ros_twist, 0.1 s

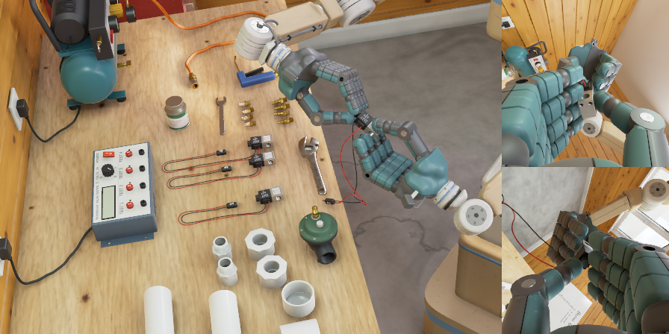R 556 -262 1208, -3 92 -40, -59 30 75, 7, tips 0 -18 179, 43 15 184, 14 15 184, -14 15 184, -43 15 184. L 564 -192 1170, -3 -90 43, -24 42 87, 12, tips 0 24 179, 43 -14 183, 14 -14 183, -14 -14 183, -43 -14 183. Camera 1689 514 2359, -52 -51 -69, -61 78 -11

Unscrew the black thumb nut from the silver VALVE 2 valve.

right_twist: {linear: {x: 0.000, y: 0.003, z: 0.005}, angular: {x: -0.06, y: -1.73, z: 0.97}}
right_gripper: {position: 0.000}
right_thumb: {thumb_x: 0.000, thumb_y: 0.000, thumb_z: 0.000}
right_index: {index_x: 0.000, index_y: 0.000, index_z: 0.000}
right_middle: {middle_x: 0.000, middle_y: 0.000, middle_z: 0.000}
right_ring: {ring_x: 0.000, ring_y: 0.000, ring_z: 0.000}
right_little: {little_x: 0.000, little_y: 0.000, little_z: 0.000}
left_twist: {linear: {x: 0.000, y: 0.001, z: 0.000}, angular: {x: 0.00, y: 0.00, z: 0.00}}
left_gripper: {position: 0.000}
left_thumb: {thumb_x: 0.000, thumb_y: 0.000, thumb_z: 0.000}
left_index: {index_x: 0.000, index_y: 0.000, index_z: 0.000}
left_middle: {middle_x: 0.000, middle_y: 0.000, middle_z: 0.000}
left_ring: {ring_x: 0.000, ring_y: 0.000, ring_z: 0.000}
left_little: {little_x: 0.000, little_y: 0.000, little_z: 0.000}
